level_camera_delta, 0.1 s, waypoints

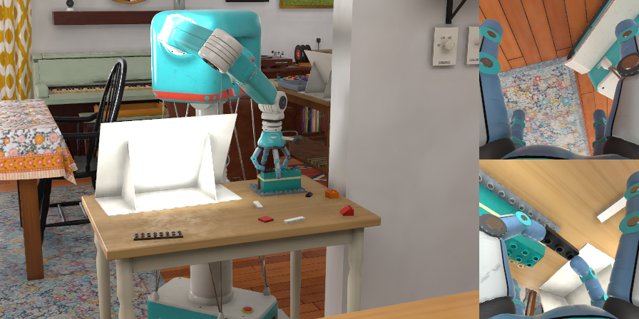R 96 507 1999, -1 100 0, -97 -1 -24, 39, tips 0 -26 111, 81 0 120, 0 26 111, -87 0 116. L -78 863 2734, 5 100 -6, 78 -8 -62, 126, tips 0 73 123, 73 0 123, 0 -73 123, -73 0 123. Base. Camera 1339, 0 23 97, 100 0 0

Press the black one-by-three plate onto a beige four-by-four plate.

R509502552500504500485t500504498i500500500m500495498r499500500 L500500500500500500500 B500500500
